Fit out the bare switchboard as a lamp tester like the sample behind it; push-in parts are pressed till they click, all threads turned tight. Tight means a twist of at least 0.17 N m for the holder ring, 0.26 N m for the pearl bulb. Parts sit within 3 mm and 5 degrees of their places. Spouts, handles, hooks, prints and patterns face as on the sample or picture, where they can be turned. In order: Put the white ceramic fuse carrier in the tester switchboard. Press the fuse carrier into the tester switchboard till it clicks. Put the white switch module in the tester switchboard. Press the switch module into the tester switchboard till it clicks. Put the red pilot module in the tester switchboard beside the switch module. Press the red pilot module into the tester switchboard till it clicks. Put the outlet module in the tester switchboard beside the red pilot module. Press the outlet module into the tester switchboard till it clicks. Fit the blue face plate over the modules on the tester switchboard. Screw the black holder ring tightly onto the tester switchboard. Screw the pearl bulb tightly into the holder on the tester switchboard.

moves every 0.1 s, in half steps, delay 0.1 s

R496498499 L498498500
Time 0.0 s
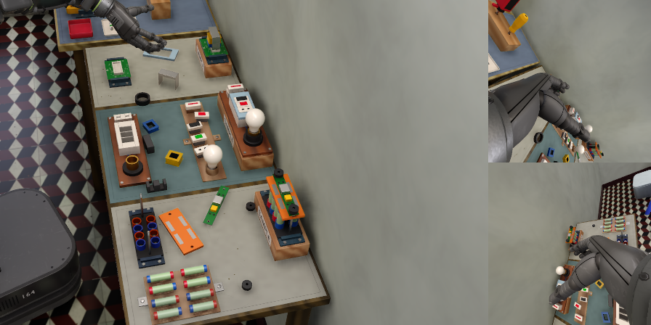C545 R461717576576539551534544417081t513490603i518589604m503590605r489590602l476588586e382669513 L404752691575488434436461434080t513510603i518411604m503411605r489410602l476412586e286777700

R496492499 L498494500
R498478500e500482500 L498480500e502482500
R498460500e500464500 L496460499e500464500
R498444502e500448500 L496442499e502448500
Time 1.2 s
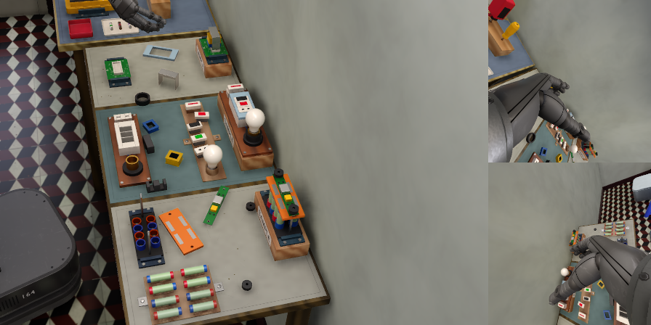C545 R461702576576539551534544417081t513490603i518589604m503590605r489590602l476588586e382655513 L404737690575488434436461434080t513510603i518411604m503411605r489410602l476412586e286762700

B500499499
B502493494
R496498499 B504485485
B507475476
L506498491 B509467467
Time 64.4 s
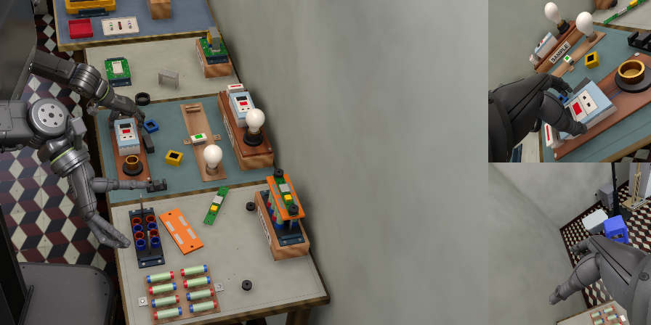C545 R467702419592539498480544412081t513490603i518589604m503590605r489590602l476588586e367655413 L434817595500600500403500474064t513500604i520423605m505423605r492466549l482466544e342757612

Lt500499500
Lr500500503l501501503
L500502502t500494500i500505500m500506500l500500502
L500504502t500489500m500510500
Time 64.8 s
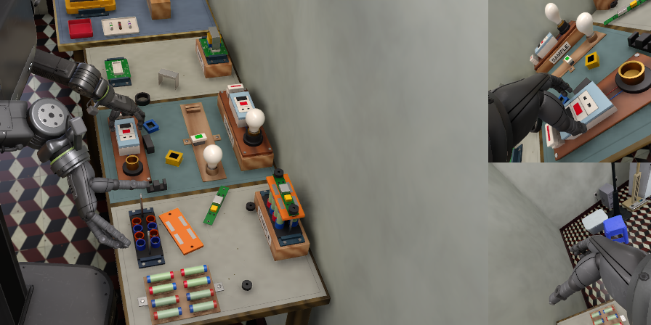C545 R467702419592539498480544412081t513490603i518589604m503590605r489590602l476588586e367655413 L434817595500600500403500474063t513499604i520423605m505423605r492466554l482467549e342757612

Lt500494500i500505500m500505500
Lt500495500i500505500m500505500
Lt500497500i500505500
Lt500495500i500502500m500503500
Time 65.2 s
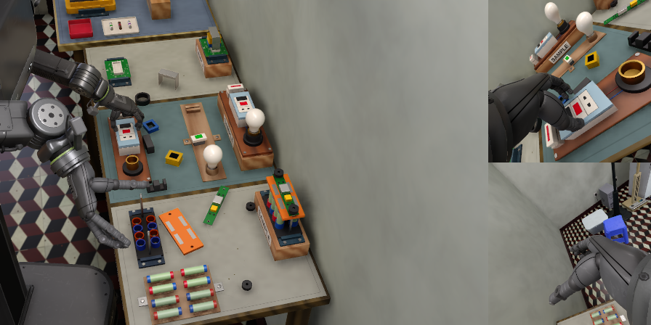C545 R467702419592539498480544412081t513490603i518589604m503590605r489590602l476588586e367655413 L434817595500600500403500474048t513491604i520429605m505431605r492466555l482467550e342757612

L498504500t500499500i500502500
L498510500t500495500i500503500m500503500
L500516500t500501500i500502500m500501500
L500518502t500501500m500499500
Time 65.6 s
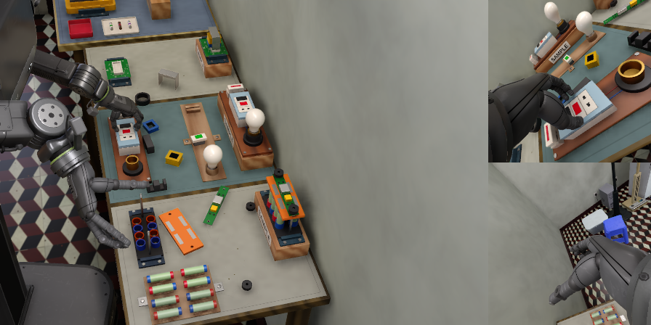C545 R467702419592539498480544412081t513490603i518589604m503590605r489590602l476588586e367655413 L434818595500600500403500474042t513488604i520433605m505434605r492466555l482467550e342757611

L500518502t500502500m500499500
L498524502i500499500m500498500
L498526502m500497500
hold
